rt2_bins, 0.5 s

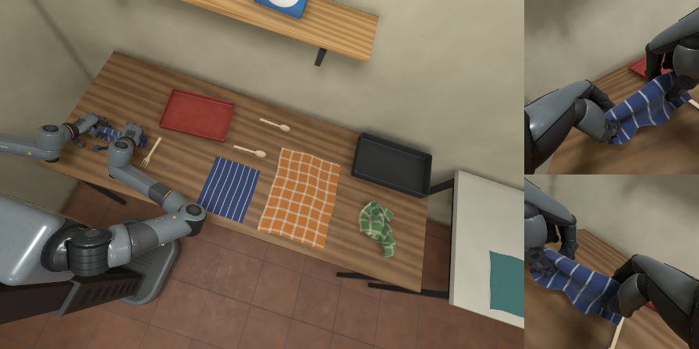R 512 25 91, 16 23 -96, 96 18 21, 10, tips 17 29 124, 24 55 125, 6 55 124, -13 41 66. L 493 140 92, 22 -19 -96, -98 -9 -20, 12, tips 17 -30 124, 24 -58 125, 6 -59 125, -13 -41 65. Base. Camera 173 -566 1146, 35 2 -94, 35 -93 11

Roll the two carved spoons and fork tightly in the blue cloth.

0 128 128 128 128 128 128 236 128 128 128 128 128 128 128 128 128 128 128 128 128 128 128 128 128 128 233 128 128 128 128 128 128 128 128 128 128 128 128 131 128 126
